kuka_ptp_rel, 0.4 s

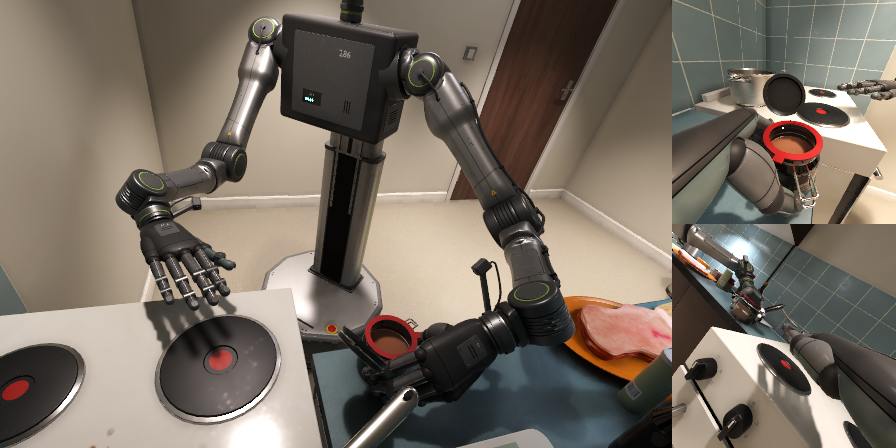R joints 46 -7 64 57 -65 -62, 756 127 927, 21 49 -85, 23 82 53, 34, tips 66 123 88, 31 168 119, 5 183 121, -21 169 121, -47 143 105. L joints 21 52 73 99 -65 -13, 665 484 933, 0 -65 -76, -97 17 -15, 81, tips 18 -8 148, 25 -108 149, 5 -106 149, -15 -103 145, -32 -100 131. Torso joints 753. Camera 1036 530 1431, -74 -36 -56, -51 85 12

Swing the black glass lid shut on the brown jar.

R: PTP_REL {A1 8.51, A2 -1.81, A3 -12.87, A4 0.15, A5 -0.29, A6 -11.13}
R: GRIP(34.1)
L: PTP_REL {A1 13.51, A2 -6.27, A3 -18.02, A4 -3.21, A5 -14.88, A6 -14.56}
L: GRIP(66.4)
